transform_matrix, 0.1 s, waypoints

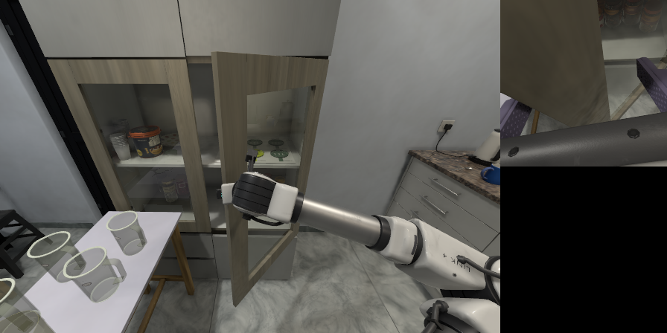R 674 157 1152, 75 35 -56, 42 -91 0, 106. Base. Head 14 29. Camera 258 23 1472, 85 22 -48, 25 -97 0
matrix: 0.512 0.420 0.749 0.674 0.239 -0.907 0.346 0.157 0.825 0.002 -0.565 1.152; gripper: 0.106
base: 0.000 0.000 0.000
head: 0.251 0.499

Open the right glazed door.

matrix: 0.492 0.528 0.692 0.655 0.304 -0.849 0.431 0.106 0.816 -0.002 -0.579 1.152
head: 0.266 0.506
